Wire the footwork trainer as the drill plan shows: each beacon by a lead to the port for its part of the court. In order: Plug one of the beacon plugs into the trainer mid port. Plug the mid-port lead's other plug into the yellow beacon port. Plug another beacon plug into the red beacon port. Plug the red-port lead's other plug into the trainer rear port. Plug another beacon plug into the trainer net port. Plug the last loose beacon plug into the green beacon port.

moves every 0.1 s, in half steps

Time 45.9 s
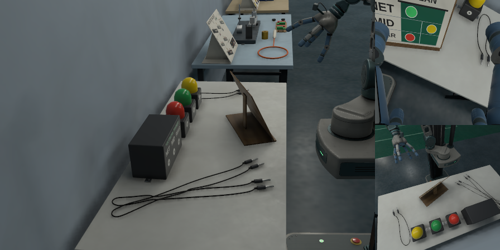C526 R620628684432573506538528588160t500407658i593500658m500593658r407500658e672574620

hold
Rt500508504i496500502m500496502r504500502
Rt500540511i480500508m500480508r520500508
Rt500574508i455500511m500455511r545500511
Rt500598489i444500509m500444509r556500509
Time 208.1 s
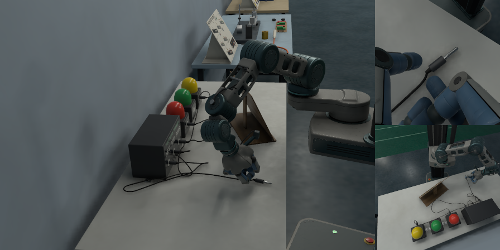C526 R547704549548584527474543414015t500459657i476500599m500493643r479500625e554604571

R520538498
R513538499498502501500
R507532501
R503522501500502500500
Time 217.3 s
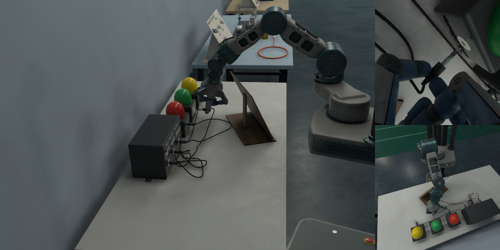C526 R513698690481592534511467594004t500475657i476500599m500498646r479500625e580595649

R480500504502500503500
R480500502
R481500503
R484502504501500506500
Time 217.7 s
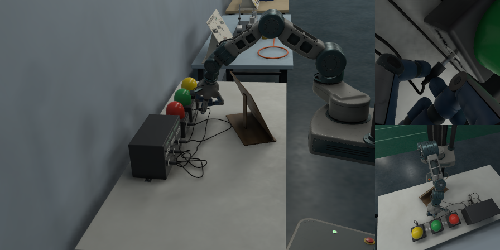C526 R509698691480591535512467594004t500475657i476500599m500498646r479500625e577597649

R485504502501500511500
R487502501
R489500501
R496500500501500502500
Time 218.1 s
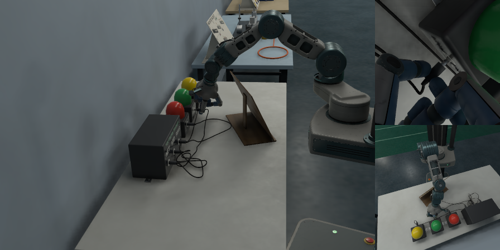C526 R507699691476590536513467593004t500475657i476500599m500498646r479500625e578597650

hold
hold
Rt500495501m500507506
Rt500493502m500513508
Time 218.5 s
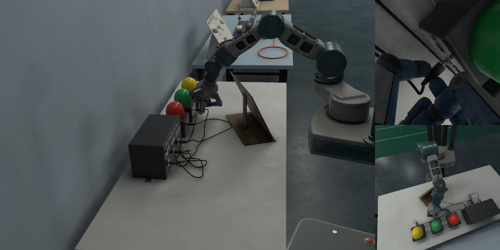C526 R507699691476590536513467593005t500474657i476500599m500498646r479500625e578597649

Rt500491502m500513508
Rt500494502m500513507
Rt500501500m500512505
Rt500505499
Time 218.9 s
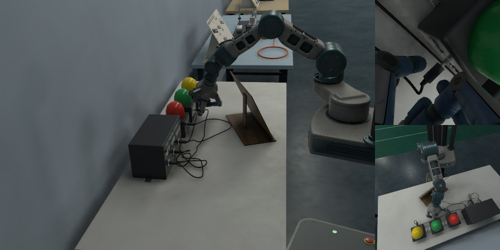C526 R507698691475590536513466593028t500466659i476500599m500513655r479500625e578597649

Rm500505502
hold
hold
R509502495500498504500
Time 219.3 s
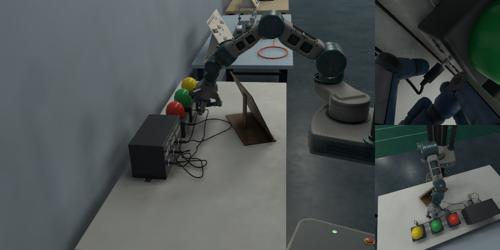C526 R507699691475590536513466593028t500471658i476500599m500518657r479500625e578597649

R517504490501496511500
R523504487501494513500
R520502487499494514500
R513502490
